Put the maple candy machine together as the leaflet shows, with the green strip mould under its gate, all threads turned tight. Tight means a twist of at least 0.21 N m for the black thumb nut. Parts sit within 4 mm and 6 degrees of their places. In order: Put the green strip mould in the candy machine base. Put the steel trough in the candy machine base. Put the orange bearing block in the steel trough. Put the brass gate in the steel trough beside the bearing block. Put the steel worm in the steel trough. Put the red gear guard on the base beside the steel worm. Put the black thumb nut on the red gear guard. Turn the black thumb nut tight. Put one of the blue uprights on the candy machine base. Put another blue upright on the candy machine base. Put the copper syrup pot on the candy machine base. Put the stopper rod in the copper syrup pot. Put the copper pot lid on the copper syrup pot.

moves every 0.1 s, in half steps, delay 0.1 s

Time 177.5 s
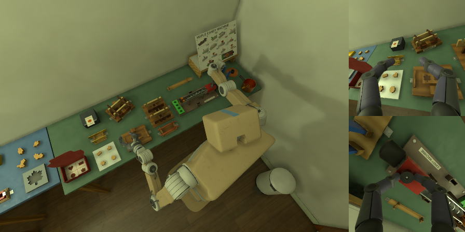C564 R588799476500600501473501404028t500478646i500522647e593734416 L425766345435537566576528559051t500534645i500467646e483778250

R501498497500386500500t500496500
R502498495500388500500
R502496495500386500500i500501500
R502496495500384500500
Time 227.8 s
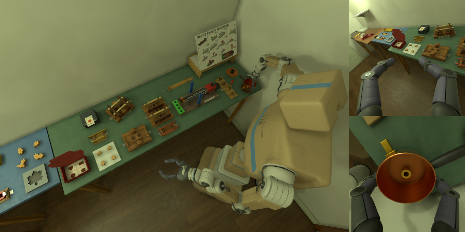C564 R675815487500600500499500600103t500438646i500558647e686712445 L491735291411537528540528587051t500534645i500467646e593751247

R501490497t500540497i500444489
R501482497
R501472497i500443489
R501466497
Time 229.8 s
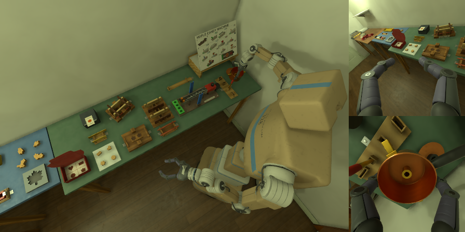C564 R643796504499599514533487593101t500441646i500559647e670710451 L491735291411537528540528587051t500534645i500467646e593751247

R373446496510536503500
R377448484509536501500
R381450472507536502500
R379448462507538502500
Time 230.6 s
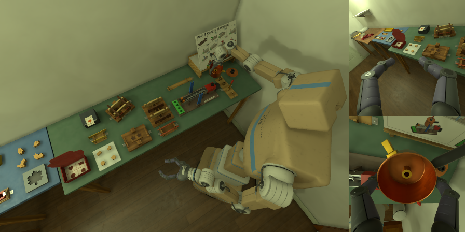C564 R589776497510597522578479559101t500441646i500559647e629707446 L491735291411537528540528588051t500534645i500467646e593751247

R402444432501536502500
R404444425500536504500
R408444419496536508500
R416446412493536509500
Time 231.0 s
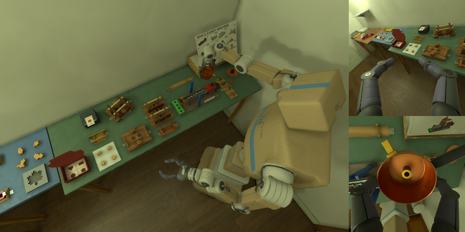C564 R570767486513597519590480539101t500441646i500559647e613700439 L491735291411537528540528587051t500534645i500467646e593751247

R430456404490536514500e463516452
R444466395487536518500e477570438
R471488406487532518500e490592433
R490504423489524515500e499576441
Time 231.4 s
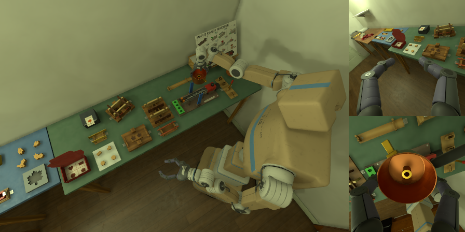C564 R551758465507599509599492511101t500441646i500559647e604704428 L491735290411537528540528587051t500534645i500467646e593751247

R499522451493514509500e506550466
R503530480497506503500e508522488
R503526497e507508502
R503514501
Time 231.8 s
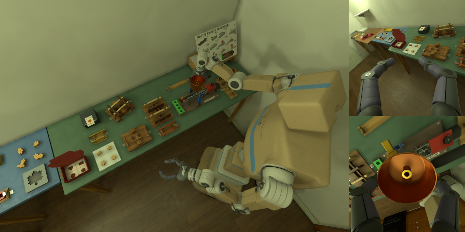C564 R549763453500600502600500499101t500441646i500559647e605717419 L491735290411537528540528588051t500534645i500467646e593751247

hold
R503496497
hold
hold
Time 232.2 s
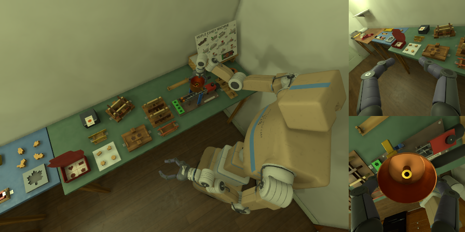C564 R549765454500600502600500499101t500441646i500559647e606718419 L491735291411537528540528587051t500534645i500467646e593751247

hold
R504492499
R506496498
R508502499
R507514497499498498500
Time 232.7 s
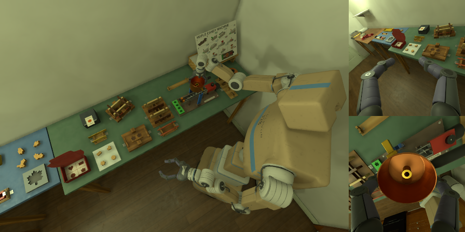C564 R549766454500600502600500499101t500441646i500559647e606718419 L491735290411537528540528587051t500534645i500467646e593751247

R506526498
R506534498500500500500
R504536499e506510498
R503534497e502508495
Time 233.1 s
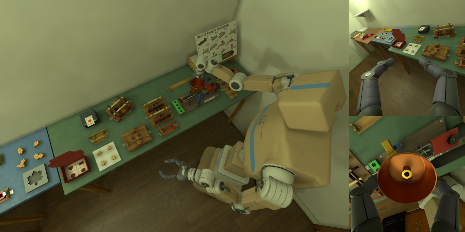C564 R550772454501600501600499500101t500441646i500559647e607719419 L491735290411537528540528587051t500534645i500467646e593751247

R502526495
R503520497
R504518499
R503518497
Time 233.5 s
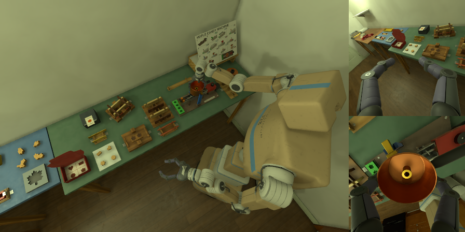C564 R550779454501600501600499500101t500441646i500559647e608721418 L491735290411537528540528587051t500534645i500467646e593751247

R503512497
R503506497
hold
hold
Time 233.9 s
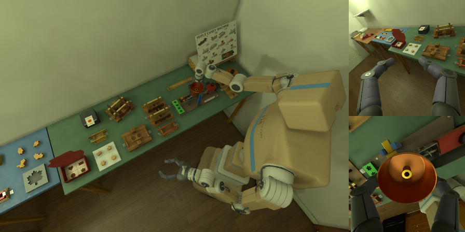C564 R550783454501600501600499500101t500441646i500559647e608721419 L491735290411537528540528587051t500534645i500467646e593751247

hold
hold
hold
R506494498
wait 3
